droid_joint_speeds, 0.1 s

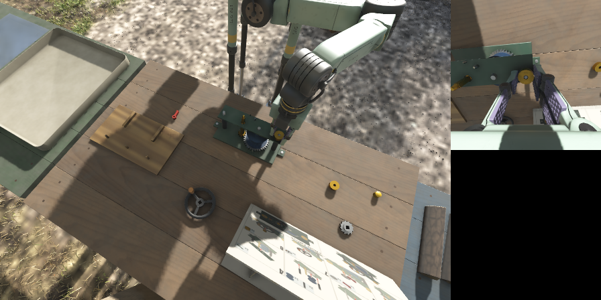R joints -77 101 76 108 75 99 163, 650 168 934, 0 0 -100, 28 96 0, 28. Torso joints 618. Base. Camera 989 116 1496, -39 -14 -91, -29 96 -2

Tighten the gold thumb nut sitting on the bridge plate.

[0.01, 0.00, 0.00, -0.03, -0.03, 0.02, 0.00, 1.00, 0.000, 0.000, 0.000, 0.00]
